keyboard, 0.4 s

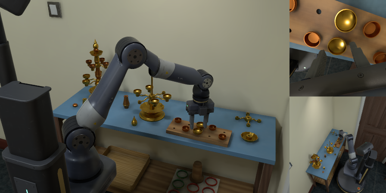R 230 713 1095, 0 100 0, 98 0 17, 50. Base. Camera 774, -1 46 89, 100 1 0

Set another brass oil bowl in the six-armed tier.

> d1 f22 w1
